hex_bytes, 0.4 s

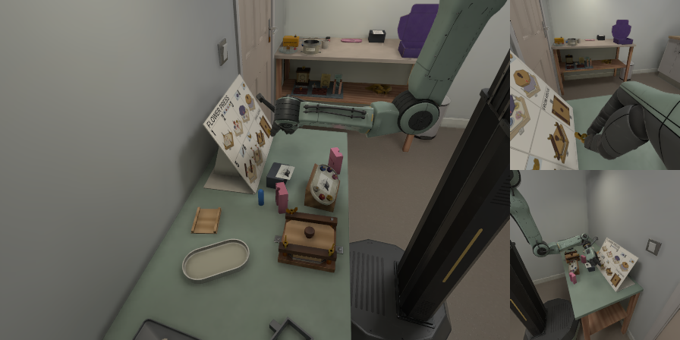R 60 545 910, -39 83 40, 69 -3 73, 0, tips 19 44 149, 22 61 150, 8 53 76, -13 51 67. Base. Camera 677, -2 62 78, 100 4 0

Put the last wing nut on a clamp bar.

6443EC6BCA378424F8FFF800800800800800800800800800800800800800800800
